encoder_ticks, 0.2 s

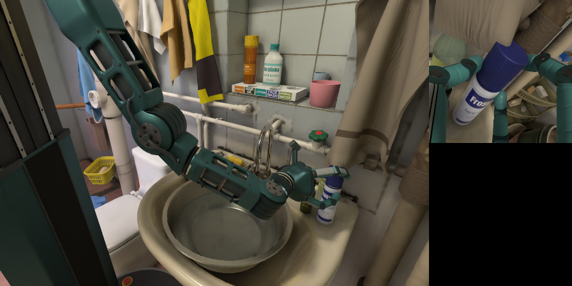R joints 16 21 45 93 -65 -17, 654 6 238, 97 17 -18, 17 -99 0, 51, tips 0 -32 156, 30 17 153, -30 17 153. Torso joints 781. Base. Camera 331 -455 577, 1 91 -42, 100 -2 -1
2227,2281,2559,3105,1310,1855,51,0,-32,156,30,17,153,-30,17,153,781,0,0,2048

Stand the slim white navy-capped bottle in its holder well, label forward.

2225,2271,2594,3081,1316,1892,35,0,-14,150,16,9,148,-16,9,148,781,0,0,2048
